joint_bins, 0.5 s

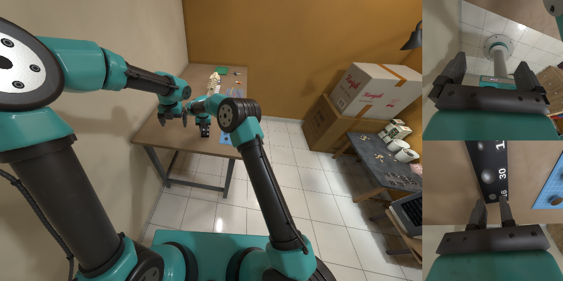R joints -28 67 67 -21 58 38, 723 87 61, 0 -1 -100, 5 -100 1, 27. L joints -16 22 111 -23 56 31, 550 206 257, 0 0 -100, 0 -100 0, 94. Camera 49 4 699, 67 3 -74, 5 -100 0

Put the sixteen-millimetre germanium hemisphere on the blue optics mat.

130 134 129 126 121 130 73 128 128 128 128 128 128 255
